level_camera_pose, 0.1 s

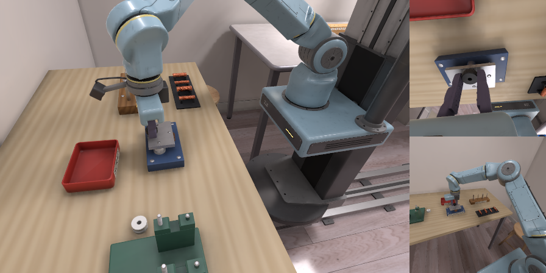R -109 320 417, -1 100 0, -31 -1 95, 25. Base. Camera 384, 2 64 77, 100 -4 0
R473580354499600500469499595025 B500500500

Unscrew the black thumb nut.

R473580354499600500469499595013
